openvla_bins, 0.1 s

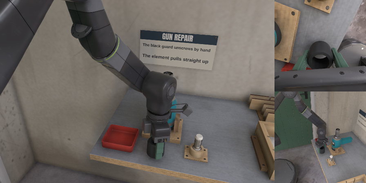R 61 184 712, -2 88 48, 18 48 -86, 57. Camera 539, 1 -87 -49

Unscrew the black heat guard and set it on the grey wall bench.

128 131 130 128 128 128 107
